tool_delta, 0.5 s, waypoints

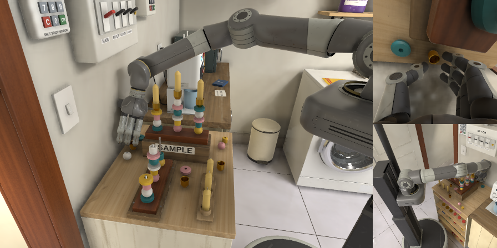R -222 512 799, -21 95 -25, 8 -24 -97, 30, tips 0 -28 176, 30 25 178, 0 25 178, -30 25 178. Base. Camera 564, 1 48 87, 100 -2 0

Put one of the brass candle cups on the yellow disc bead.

R504496519500503501501t500500499i500500500m500500500r500500500 B500500500
